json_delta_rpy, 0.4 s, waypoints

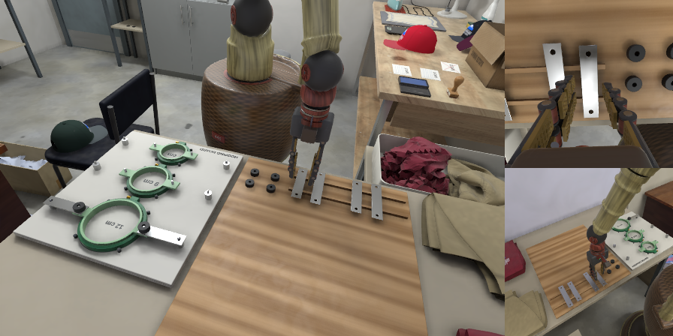R 270 376 56, 0 0 -100, 35 -94 0, 38. Base. Camera 832 615 559, -62 -45 -64, -61 79 4

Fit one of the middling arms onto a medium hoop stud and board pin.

{"arm": {"position": {"x": 0.9, "y": -1.2, "z": -19.9}}, "base": {"forward": 0.1, "left": 0.0, "turn_left": 0.0}}
